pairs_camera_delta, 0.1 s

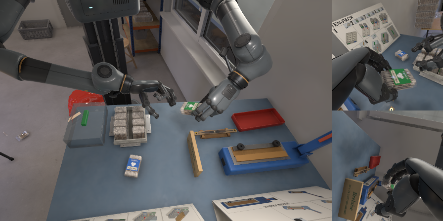R -9 -9 576, 60 80 4, 72 -57 40, 60, tips 17 8 124, 27 85 125, 6 85 125, -13 40 66. L 116 -7 563, -45 40 80, 46 -66 59, 43, tips 16 -18 124, 26 -78 125, 6 -78 125, -14 -42 57. Camera 617, 8 -62 -78

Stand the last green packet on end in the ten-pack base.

R: position x=-16 y=+17 z=-6 rotation rx=+3.3 ry=+4.2 rz=+7.9 grip=-1 thumb thumb_x=+0 thumb_y=+0 thumb_z=+0 index index_x=+0 index_y=+0 index_z=+0 middle middle_x=+0 middle_y=+0 middle_z=+0 ring ring_x=+0 ring_y=+0 ring_z=+0 | L: position x=+2 y=-6 z=-3 rotation rx=-1.0 ry=+1.0 rz=+0.4 grip=-15 thumb thumb_x=+1 thumb_y=-14 thumb_z=-2 index index_x=-1 index_y=+8 index_z=-1 middle middle_x=+0 middle_y=+8 middle_z=-2 ring ring_x=+0 ring_y=+1 ring_z=+1
